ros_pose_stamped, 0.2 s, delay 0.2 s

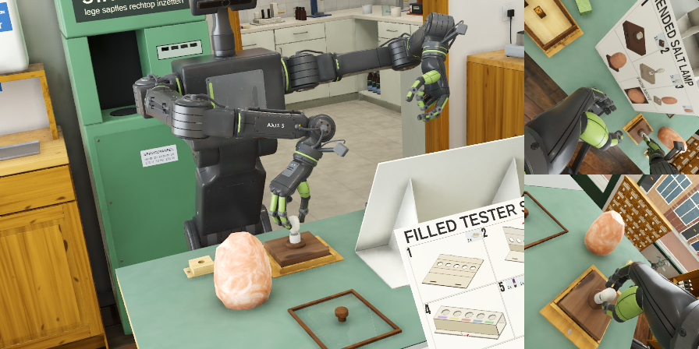R 474 3 93, 0 1 -100, 24 -97 -1, 26, tips 15 27 124, 24 67 125, 5 68 125, -10 42 57, -22 41 51. L 430 364 296, 21 -87 -45, -24 -49 84, 40, tips 15 -19 124, 23 -74 125, 7 -74 125, -10 -40 66, -21 -39 60. Base. Camera 1752 -447 676, -91 27 -32, 32 94 -10
right_pose: {position: {x: 0.4739, y: 0.0031, z: 0.0929}, orientation: {x: -0.993, y: -0.119, z: 0.002, w: 0.003}}
right_gripper: {position: 0.0259}
right_thumb: {thumb_x: 0.0148, thumb_y: 0.0268, thumb_z: 0.1238}
right_index: {index_x: 0.0242, index_y: 0.0675, index_z: 0.1251}
right_middle: {middle_x: 0.0053, middle_y: 0.0680, middle_z: 0.1247}
right_ring: {ring_x: -0.0104, ring_y: 0.0418, ring_z: 0.0566}
right_little: {little_x: -0.0218, little_y: 0.0415, little_z: 0.0513}
left_pose: {position: {x: 0.4298, y: 0.3639, z: 0.2957}, orientation: {x: 0.850, y: -0.048, z: 0.155, w: 0.502}}
left_gripper: {position: 0.0399}
left_thumb: {thumb_x: 0.0153, thumb_y: -0.0192, thumb_z: 0.1242}
left_index: {index_x: 0.0235, index_y: -0.0738, index_z: 0.1249}
left_middle: {middle_x: 0.0069, middle_y: -0.0744, middle_z: 0.1251}
left_ring: {ring_x: -0.0097, ring_y: -0.0402, ring_z: 0.0659}
left_little: {little_x: -0.0214, little_y: -0.0387, little_z: 0.0599}
base: {forward: 0.0000, left: 0.0000, turn_left: 0.000}

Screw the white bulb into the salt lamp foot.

right_pose: {position: {x: 0.4732, y: 0.0020, z: 0.0931}, orientation: {x: -0.927, y: -0.376, z: 0.003, w: 0.002}}
right_gripper: {position: 0.0347}
right_thumb: {thumb_x: 0.0147, thumb_y: 0.0211, thumb_z: 0.1238}
right_index: {index_x: 0.0243, index_y: 0.0716, index_z: 0.1250}
right_middle: {middle_x: 0.0063, middle_y: 0.0710, middle_z: 0.1247}
right_ring: {ring_x: -0.0104, ring_y: 0.0407, ring_z: 0.0615}
right_little: {little_x: -0.0210, little_y: 0.0396, little_z: 0.0575}
left_pose: {position: {x: 0.4296, y: 0.3637, z: 0.2957}, orientation: {x: 0.850, y: -0.048, z: 0.155, w: 0.502}}
left_gripper: {position: 0.0405}
left_thumb: {thumb_x: 0.0149, thumb_y: -0.0188, thumb_z: 0.1242}
left_index: {index_x: 0.0234, index_y: -0.0736, index_z: 0.1249}
left_ring: {ring_x: -0.0098, ring_y: -0.0399, ring_z: 0.0654}
left_little: {little_x: -0.0212, little_y: -0.0386, little_z: 0.0599}
